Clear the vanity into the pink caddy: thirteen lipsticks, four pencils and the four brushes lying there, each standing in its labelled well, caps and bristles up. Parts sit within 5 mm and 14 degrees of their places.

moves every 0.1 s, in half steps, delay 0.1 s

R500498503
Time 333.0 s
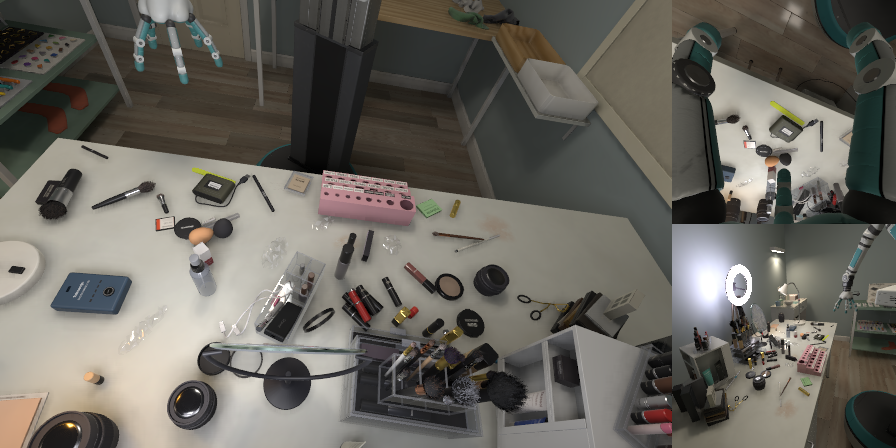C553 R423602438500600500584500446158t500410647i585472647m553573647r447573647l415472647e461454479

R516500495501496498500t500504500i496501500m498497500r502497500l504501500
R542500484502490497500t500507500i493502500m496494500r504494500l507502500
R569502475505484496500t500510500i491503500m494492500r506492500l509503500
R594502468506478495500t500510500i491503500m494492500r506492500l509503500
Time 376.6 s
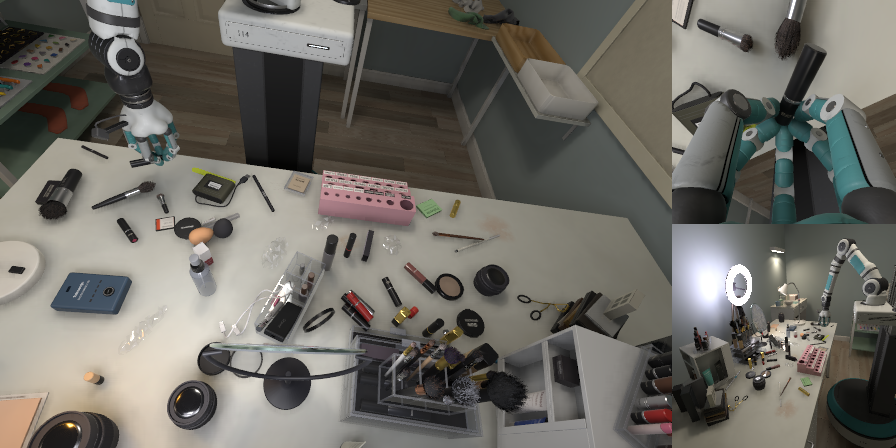C553 R410645399502600500502500600012t500481646i520501645m507510643r494509642l489496642e434489430

R436542525
R460540517
R480534510
R495528504
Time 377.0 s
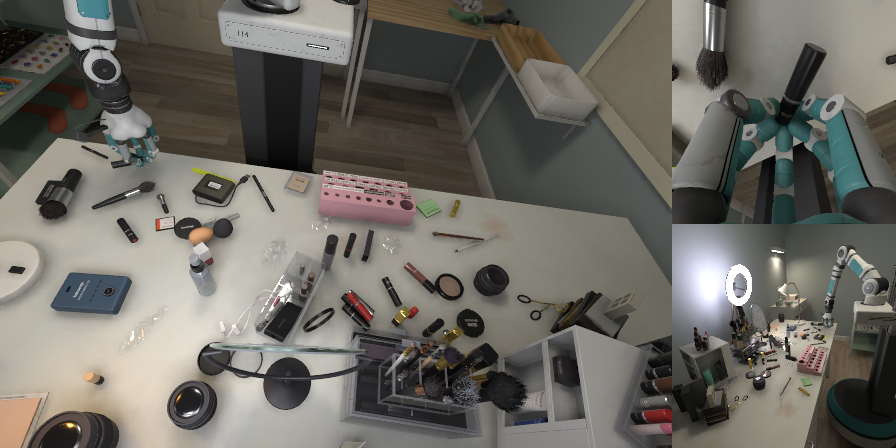C553 R396655404500600500502500600012t500481646i520501645m507510643r494509642l489496642e423498430

R500522500
R502516501t500509495i488493495m498499499l503501498
R503510502
R502502501
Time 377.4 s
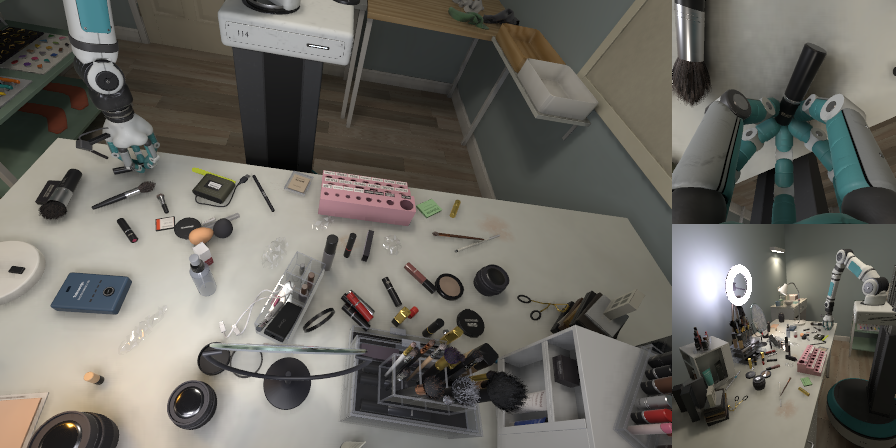C553 R395660405500600500502500600012t500481646i520501645m507510643r494509642l489496642e420502428

hold
hold
Rt500504498i494498498m499499500r501499499l501501500
Rt500500501i499500500m500499500r500499500l501500500
Rt500499500i501500500m500501500r500501500l499500500
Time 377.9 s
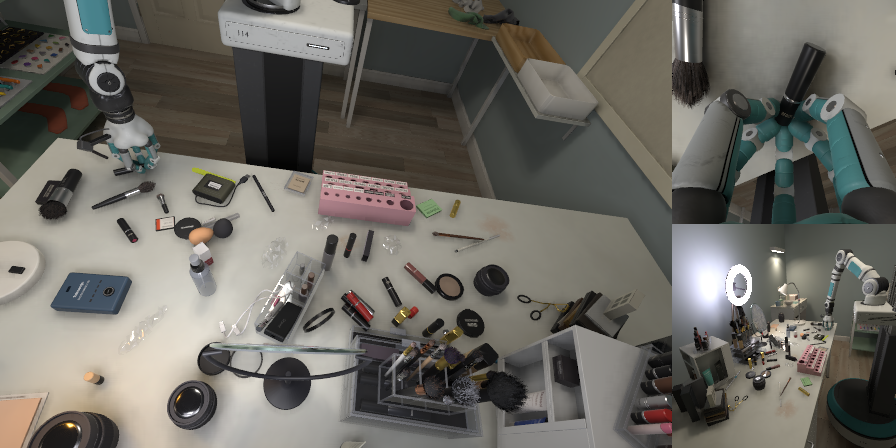C553 R395661405500600500502500600012t500481646i520501645m507510643r494509642l489496642e420502428

Rm500501500r499501500
Rt500499500i500498500m501501500l498500500
Rt500499500i501498500m501501500r499501500
Rt500494500i504496500m503505500r497504500l495498500
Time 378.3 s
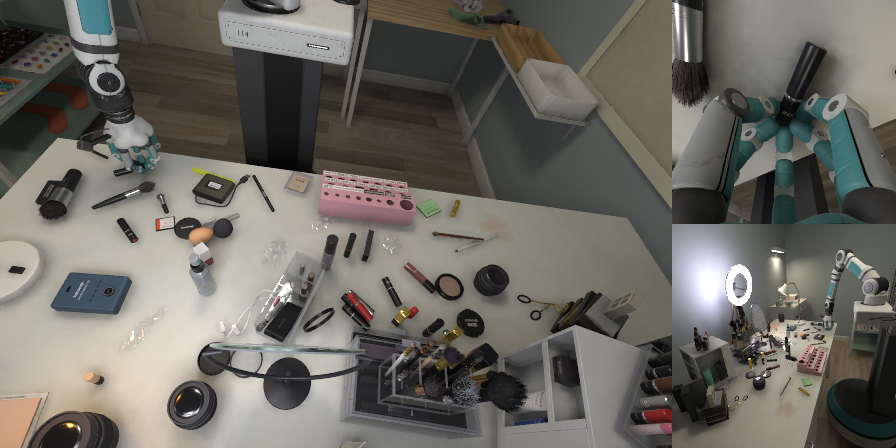C553 R395661405500600500502500600015t500480646i522502645m508511643r493510643l488496642e420502428

Rt500489500i509493500m508512502r492510502l489496502
Rt500486500i512491500m508512503r491512503l486495503
Rt500488500i506492501m506509503r492510503l488496503
Rt500491500i501495501m503505502r495507502l492498502
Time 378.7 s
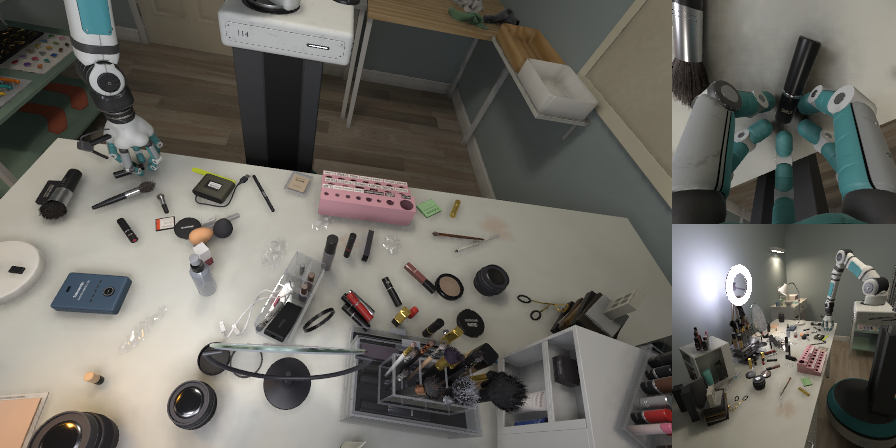C553 R395661405500600500502500600035t500471646i529495645m515520645r487518644l479493644e420502428

Rm502503501
Rt500501500i498499500m499499500r501499500l501501500
Rt500508499i494501498m496494498r504494498l507502498
Rt500511498i490503496m493490496r507490496l511504496
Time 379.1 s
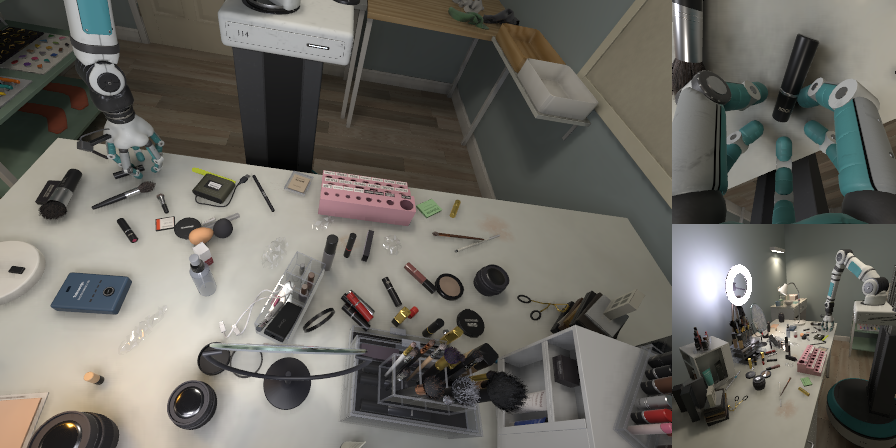C553 R395661405500600500502500600049t500463646i531491646m517524646r482524646l472491646e420502428

Rt500508498m495492496l509503496
Rt500499501i504498502m505506502r496506502l493498502
Rt500496503i508497504
Ri508496504l490497504
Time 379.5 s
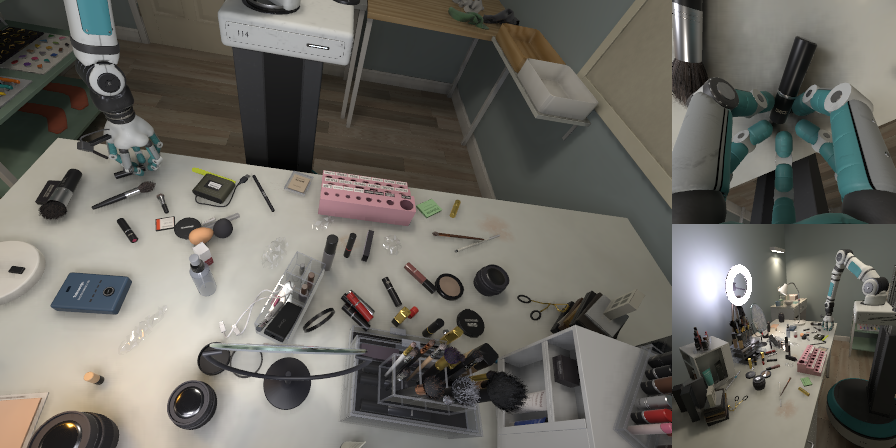C553 R395661405500600500502500600031t500472645i524493644m513517643r488517643l480493643e420502428

R503498502t500498501i503499501
Ri502499501
hold
hold
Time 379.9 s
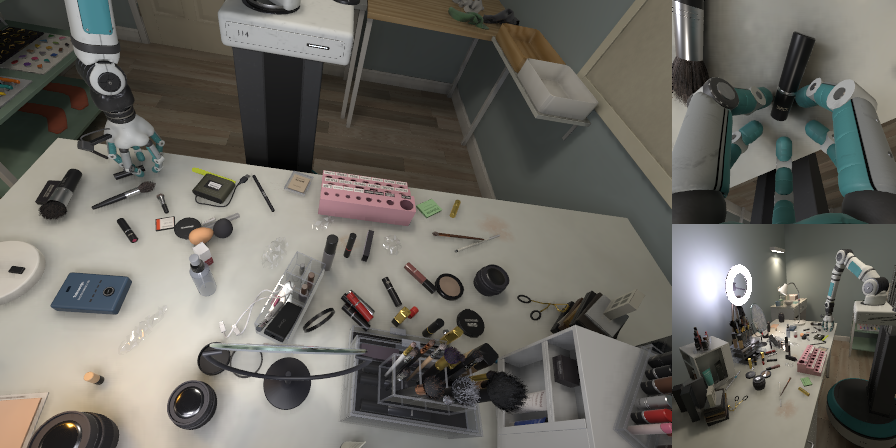C553 R395661405500600500502500600046t500468647i530490647m518525646r482525646l471491646e420502428

R502480501
R508460499
R529454494
R554458485t500499500i501500499m501502500r498502500l498499500
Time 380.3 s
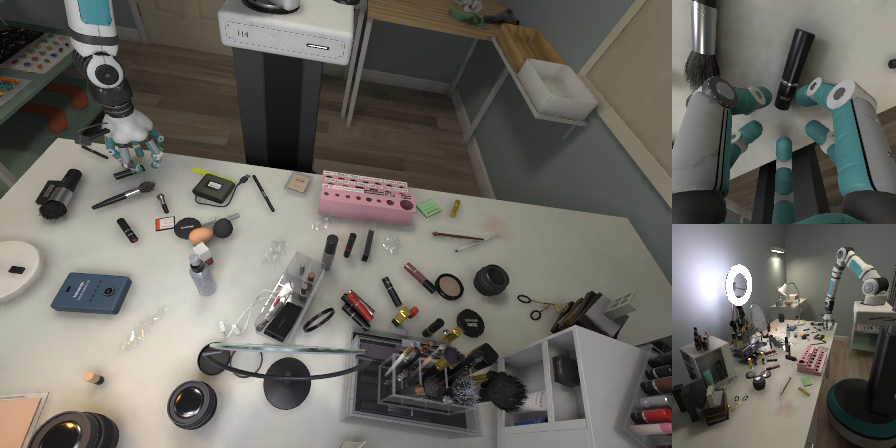C553 R398654404500600500502500600046t500468647i531490647m519525646r482525646l470491647e424497430

R580464470497494500500t500497500i503499499m502504500r497504500l496499500
R598468459496488499500t500497500
R606470455494482498500l498499500
R608470453492474497500
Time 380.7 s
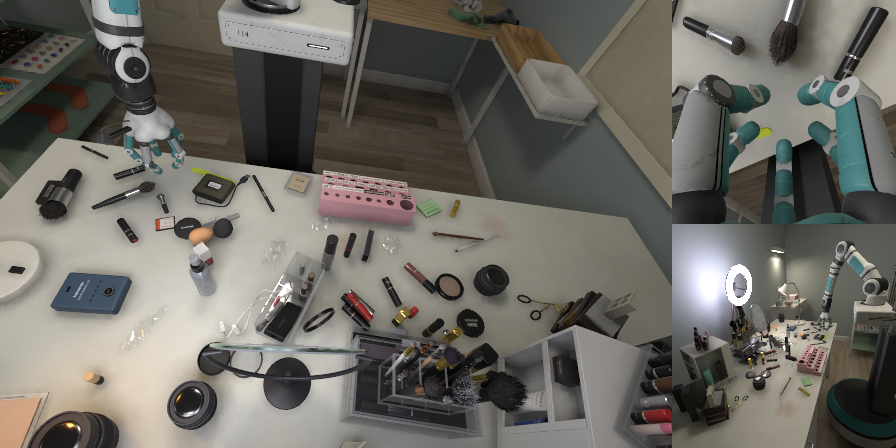C553 R415648397500600498496502600053t500465647i533489646m520528646r480528646l467490647e434491428

R609470455490470497500
R610470457490466497500
R608470456491462496500
R609472452491458496500
